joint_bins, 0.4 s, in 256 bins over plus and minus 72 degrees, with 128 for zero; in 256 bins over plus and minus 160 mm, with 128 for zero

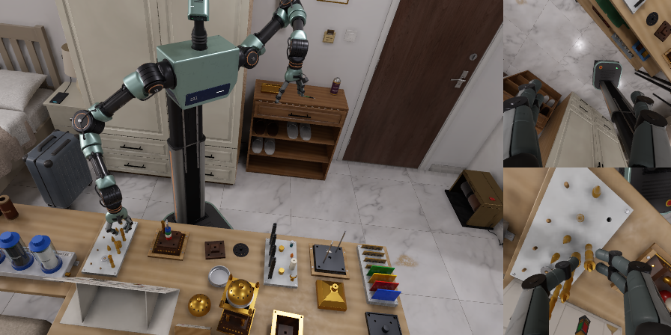R joints -32 54 88 55 -57 -90, 251 -530 93, 0 0 -100, 4 100 0, 24, tips 0 -21 146, 12 20 147, -12 20 147. L joints 14 125 137 -55 75 -52, 314 326 581, 0 0 -100, 0 -100 0, 126, tips 0 75 145, 12 -74 147, -12 -74 147. Torso joints 942. Base. Camera 1280 -697 1377, -56 49 -67, 59 80 9

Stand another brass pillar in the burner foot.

129 126 127 127 128 127 33 128 132 128 128 124 128 128 123 128 128 128 128 128 128 128 255 128 128 128 128 128 128 128 128 128 128 128 128 128
